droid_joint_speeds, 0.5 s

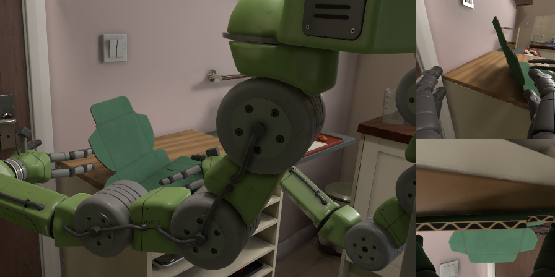R joints -9 -7 25 98 46 -62 -102, 622 -7 893, 77 53 -36, -56 83 0, 126, tips 19 -101 127, 18 103 129, -18 102 129, -18 -102 129. L joints 31 23 43 29 118 -104 37, 687 274 978, 58 -81 -7, -81 -58 0, 126, tips 18 72 146, 18 -73 147, -18 -73 147, -18 73 147. Torso joints 616. Base. Camera -285 562 1327, 77 -57 -29, -58 -81 5

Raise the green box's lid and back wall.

[-0.04, 0.12, 0.22, -0.07, -0.05, -0.58, 0.43, 0.00, 0.000, 0.000, 0.000, 0.000, -0.006, 0.011, 0.000, 0.000, 0.000, 0.000, 0.000, 0.000, -0.03, -0.52, 0.33, 0.31, 0.09, -0.08, 0.14, 0.00, 0.000, 0.000, 0.000, 0.000, 0.000, 0.000, 0.000, 0.000, 0.000, 0.000, 0.000, 0.000, 0.001, 0.000, 0.000, 0.002]
